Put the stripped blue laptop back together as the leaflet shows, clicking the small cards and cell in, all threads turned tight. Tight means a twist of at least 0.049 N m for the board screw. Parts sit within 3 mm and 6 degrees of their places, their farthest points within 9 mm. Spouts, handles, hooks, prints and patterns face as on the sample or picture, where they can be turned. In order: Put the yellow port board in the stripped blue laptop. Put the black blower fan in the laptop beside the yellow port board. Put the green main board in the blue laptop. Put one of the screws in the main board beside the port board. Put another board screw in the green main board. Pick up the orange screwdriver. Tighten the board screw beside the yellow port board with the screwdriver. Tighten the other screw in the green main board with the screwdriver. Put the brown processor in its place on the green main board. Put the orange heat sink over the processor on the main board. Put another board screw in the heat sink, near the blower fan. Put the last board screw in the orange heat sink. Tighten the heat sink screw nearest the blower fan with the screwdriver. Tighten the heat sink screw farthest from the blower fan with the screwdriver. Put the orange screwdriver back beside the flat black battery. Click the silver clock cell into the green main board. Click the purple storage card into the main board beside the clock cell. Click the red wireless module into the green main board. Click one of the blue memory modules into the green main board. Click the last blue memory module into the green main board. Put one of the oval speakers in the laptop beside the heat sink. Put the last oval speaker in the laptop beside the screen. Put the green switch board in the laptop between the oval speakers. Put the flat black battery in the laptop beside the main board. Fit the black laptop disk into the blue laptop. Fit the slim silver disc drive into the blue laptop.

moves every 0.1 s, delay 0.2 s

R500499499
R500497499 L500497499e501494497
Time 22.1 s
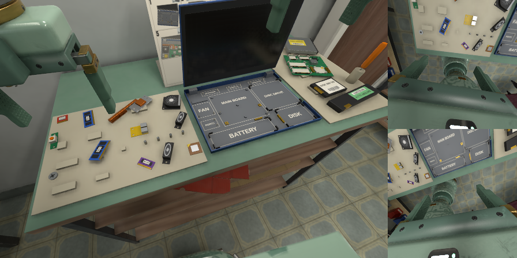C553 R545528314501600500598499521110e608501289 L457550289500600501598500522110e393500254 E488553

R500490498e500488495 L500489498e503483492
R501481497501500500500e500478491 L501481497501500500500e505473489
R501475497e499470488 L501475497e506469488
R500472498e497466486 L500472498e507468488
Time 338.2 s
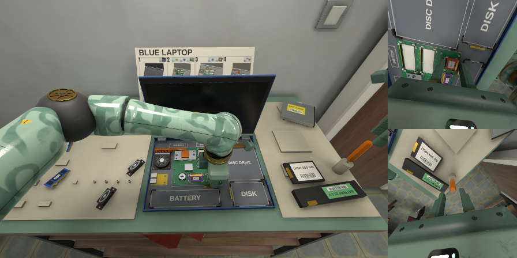C547 R620588317500600499553501585034e639548248 L518625308500600500503500400035e447554301 E499547

hold
hold
hold
hold
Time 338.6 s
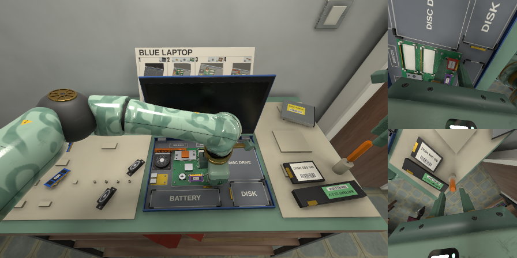C547 R620588317500600499553501585034e639548248 L518625308500600501504501400026e448554301 E499547

hold
L499498499
L499495499500501500500
L500490500500502500500
L500486500500505500500
L500485500500515500500
L499487500500526500500
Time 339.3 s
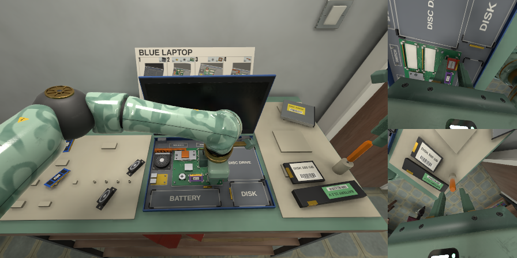C547 R620588317500600499553501585034e639548248 L518622308500600501501501400026e447553301 E499547

L499490500500536500500
L500493500500543500500
L500496500500546500500
L500497500500546500500
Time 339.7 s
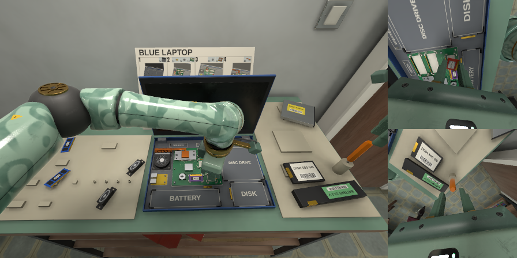C547 R620588317500600499553501585034e639548248 L517617308501600501459501409026e446551301 E499547

L499498500500546500500
L499500500500547500500
L500500500500547500500
L500500500501547500500
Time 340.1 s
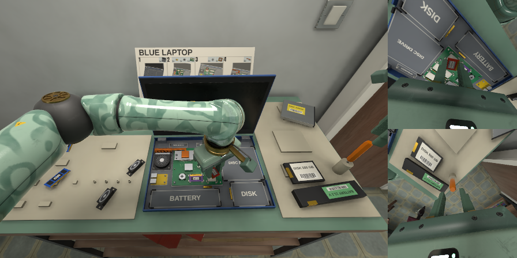C547 R620588317500600499553501585034e639548248 L517616308500600500410500457026e445555301 E499547

L500500500501547500500
L499500500500547500500
L499500500500547500500
L500500500500547500500
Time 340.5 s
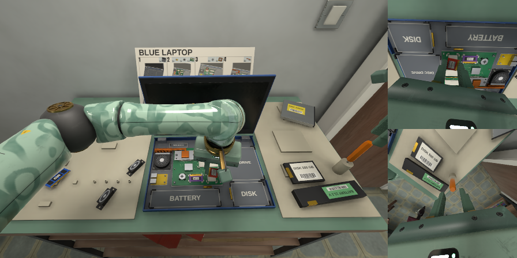C547 R620588317500600499553501585034e639548248 L517616308500600501403500525026e445560300 E499547

L500501500500547500500e501516495
L500504500500546500500
L499507500500544500500
L499509500500540500500
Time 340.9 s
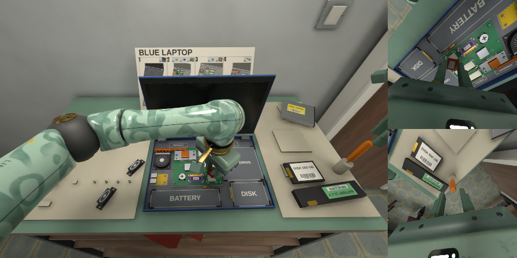C547 R620588317500600499553501585034e639548248 L517617309500600500443500582026e446566298 E499547

L500510500500530500500
L500510500500519499500
L500509500500509499500
L499506499
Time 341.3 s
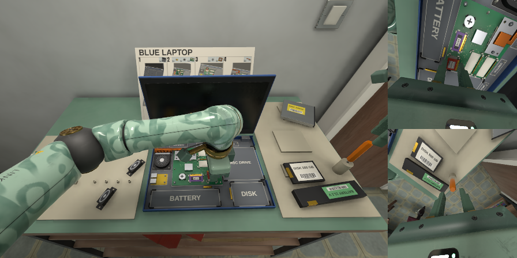C547 R620588317500600499553501585034e639548248 L517621309500600500492500600026e446572296 E499547

L500503499
hold
hold
hold
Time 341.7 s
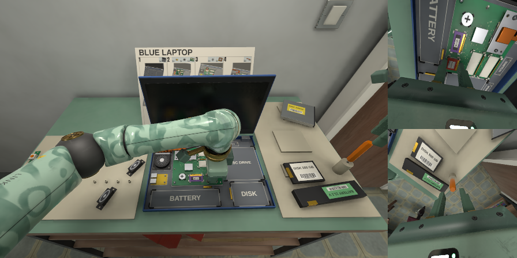C547 R620588317500600499553501585034e639548248 L517623309501600500496500600026e446575295 E499547

hold
L499501500
L499502500
L500503499
L500503499
L500503499
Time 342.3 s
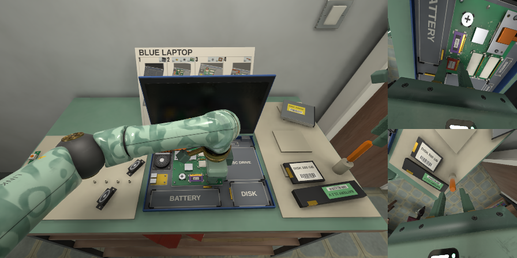C547 R620588317500600499553501585034e639548248 L517624309501600500496500600026e446575294 E499547

hold
hold
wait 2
L500499500500500500510
L500499500500500500507
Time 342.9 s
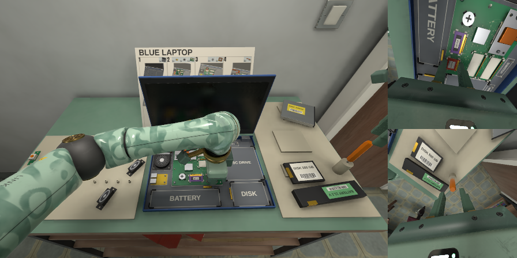C547 R620588317500600499553501585034e639548248 L517625309501600500496500600026e446576294 E499547

hold
hold
hold
L499495499
L499492499500500501467
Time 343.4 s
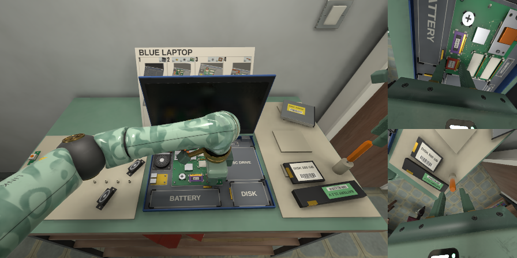C547 R620588317500600499553501585034e639548248 L517625309501600500496500600033e446576294 E499547

L500494499
L500498499500500500500
hold
hold
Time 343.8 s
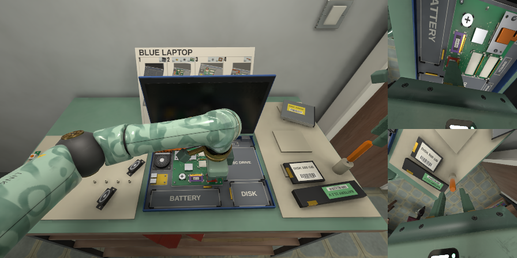C547 R620588317500600499553501585034e639548248 L517623309500600500496500600000e446574295 E499547

L500501500
L500504500
L500505500
L500504499
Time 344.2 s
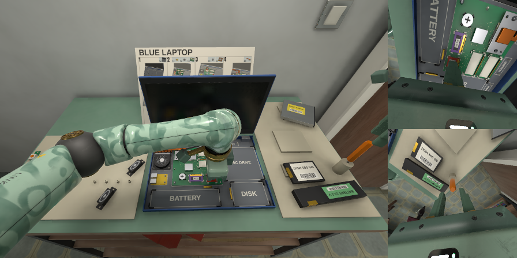C547 R620588317500600499553501585034e639548248 L517623309500600500496500600000e446574295 E499547

L500502499
hold
hold
L500502499
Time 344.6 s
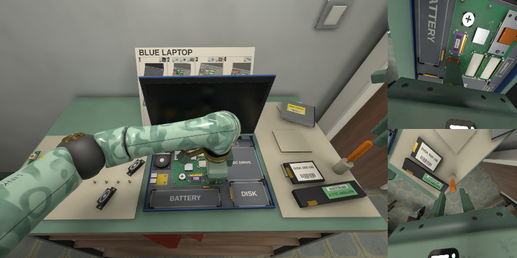C547 R620588317500600499553501585034e639548248 L517624309500600500496500600000e446575294 E499547

L500504499
L500506499
L500508499
L500510499
L500511499
L500512499
L500513499
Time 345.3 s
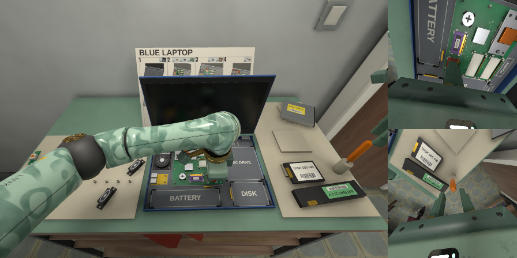C547 R620588317500600499553501585034e639548249 L517625309500600501496499600000e446576294 E499547

hold
L500500501500500500510
L500500501500500500505
hold
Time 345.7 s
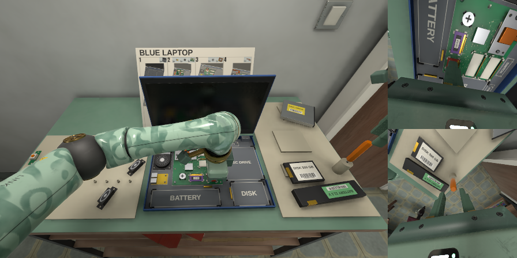C547 R620588317500600499553501585034e639548249 L517625309500600501496499600000e447576295 E499547

L500501499
hold
hold
L500499499
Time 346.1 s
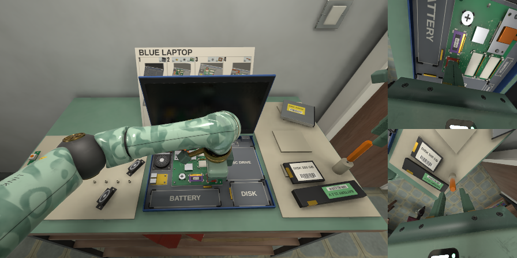C547 R620588317500600499553501585034e639548248 L517625309500600501496499600000e446575294 E499547

L500496499
L498490500
L495486501
L485483503500499500500
L473481506500497500500
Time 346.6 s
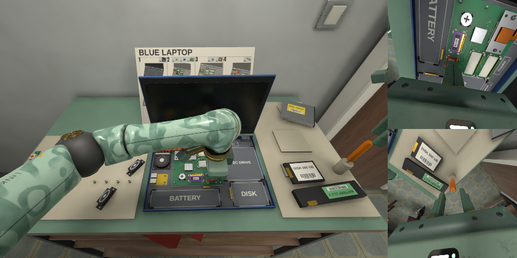C547 R620588317500600499553501585034e639548248 L517622309500600501496499600000e446574295 E499547

L458483509500492500500
L448489509499486500540
L442494508499480500540
L440498508499475500528
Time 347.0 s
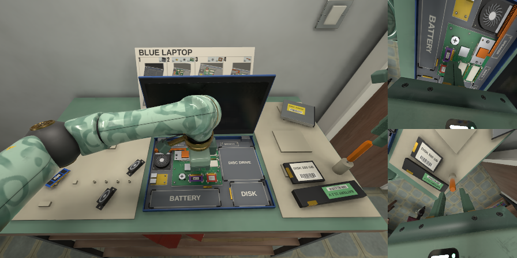C547 R620588317500600499553501585034e639548248 L506615312501600502491498600000e435569297 E499547

L439499508500473500500e447495482
L438500507500473501500e450496478
L439500507499473501500
L439500507499473500500
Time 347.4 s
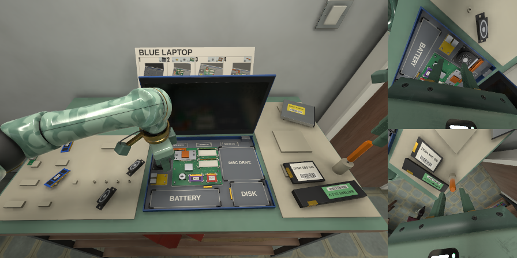C547 R620588317500600499553501585034e639548248 L477614315501600502453499588042e411566291 E499547

L439501507500473500500
L440500507500473501500
L440500508499473501500
L440500508500473500500
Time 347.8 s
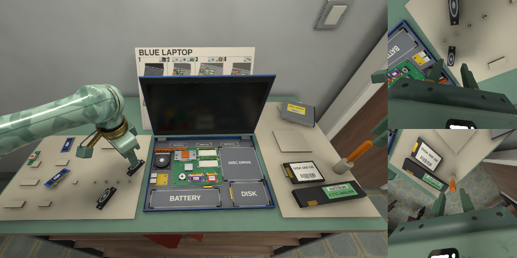C547 R620588317500600499553501585034e639548248 L451614318501600501422500562042e392563279 E499547

L440500507500473500500
L439500507500473501500
L440500508500474501500
L441500509500475501500
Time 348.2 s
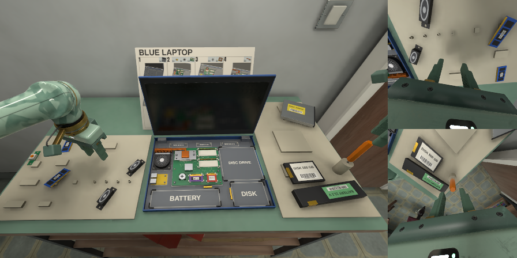C547 R620588317500600499553501585034e639548248 L424614322501600501403501526042e380559266 E499547

L446503516500479500500
L452507524500484500500
L462511532500491501500
L470514537
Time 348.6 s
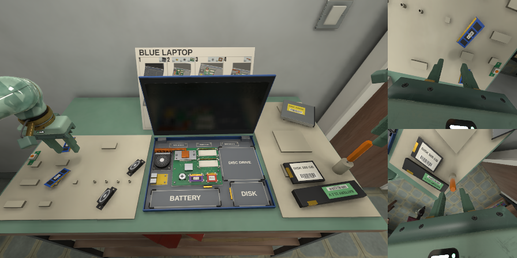C547 R620588317500600499553501585034e639548248 L399615328501600501400501491042e375556259 E499547

L480514530
L489514519
L496510509
L500506503
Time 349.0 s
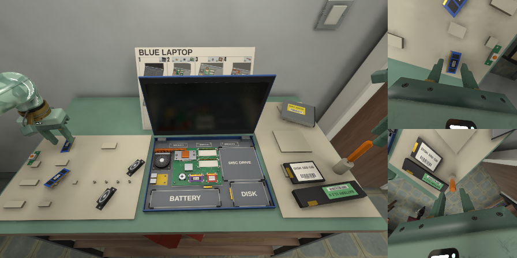C547 R620588317500600499553501585034e639548248 L387621340500600500401500485042e381559267 E499547

L501503501
hold
hold
hold
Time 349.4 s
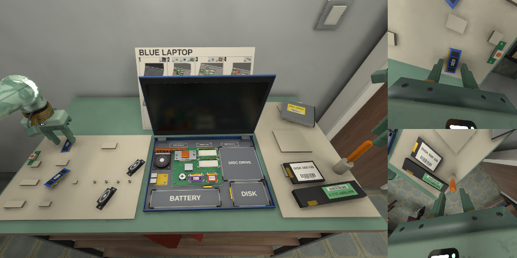C547 R620588317500600499553501585034e639548248 L387623342500600500401500486042e383561270 E499547

hold
L500501500
L499504499
L500507499501499499500
L500507499
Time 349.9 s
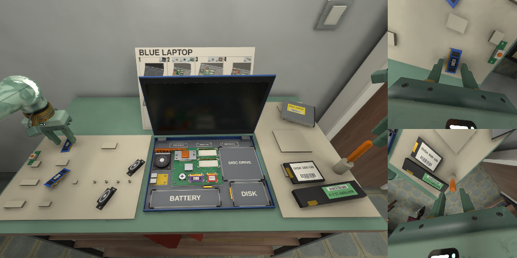C547 R620588317500600499553501585034e639548248 L387624342500600501401500486042e383561270 E499547

L500506499500500500500
L500504500
L500502500
L500501500500500500460
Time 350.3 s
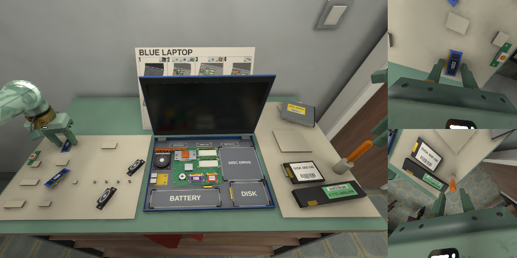C547 R620588317500600499553501585034e639548248 L387627342500600501401501486042e383562269 E499547

L500501500500500500460
L500501500500500500462
R500500500
hold
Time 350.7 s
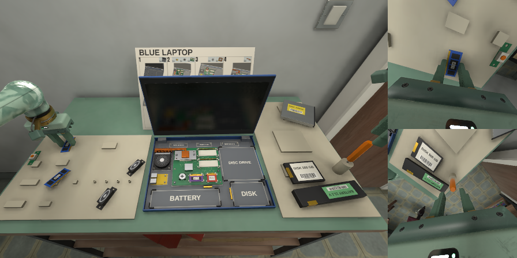C547 R620588317500600499553501585034e639548248 L386627342500600501401500485029e383563270 E499547

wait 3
L500498500
L501495499
L501490498
L503485496
L509482486
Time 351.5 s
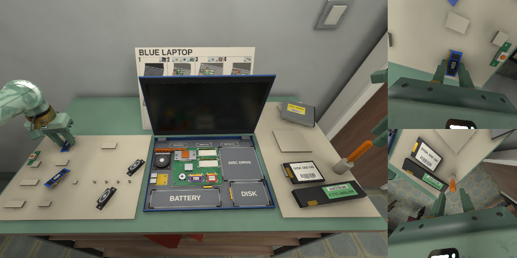C547 R620588317500600499553501585034e639548248 L387626342500600501401500486029e383562269 E499547

L516481476
L525481467500498499500
L534482465499496499500
L544487473499490499500
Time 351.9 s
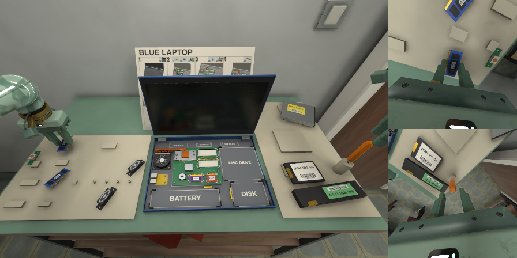C547 R620588317500600499553501585034e639548248 L389620338500600502401500485029e378559264 E499547

L551492485499484499500
L557497494499480499500e511499520
L560499499499477500500
L560499501499476500500
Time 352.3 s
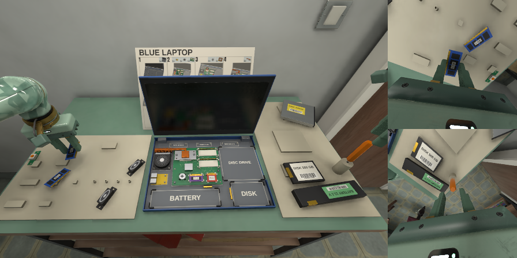C547 R620588317500600499553501585034e639548248 L408613326500600502404501471029e375556260 E499547

L561499501500476499500
L560499501500476499500
L560499501500475500500
L560499501500475500500
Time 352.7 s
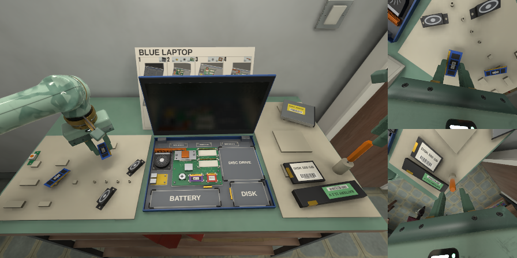C547 R620588317501600499553501585034e639548248 L434613326500600501420501440029e384557273 E499547

L560499501500476499500
L560499501500476499500
L560499501500476500500
L559499502500476500500
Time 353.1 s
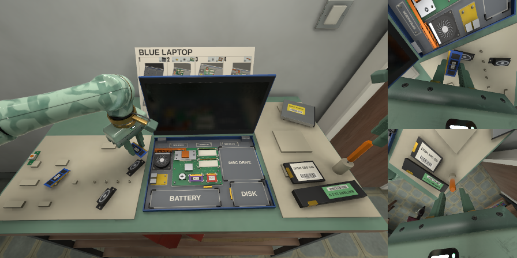C547 R620588317501600499553501585034e639548248 L461613327500600501447501415029e400556287 E499547

L560499502501476499500
L559501502501477499500
L558503504500480499500
L552509507500486499500
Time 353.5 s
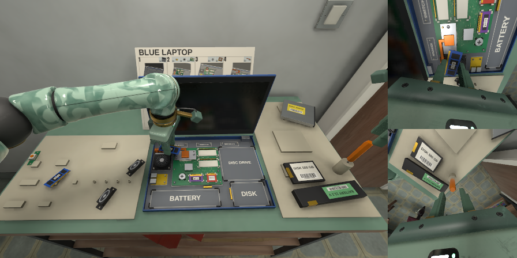C547 R620588317501600499553501585034e639548248 L487613328500600500480500402029e421554298 E499547

L546514510501491499500
L531516509
L518515507501499500500
L507512504
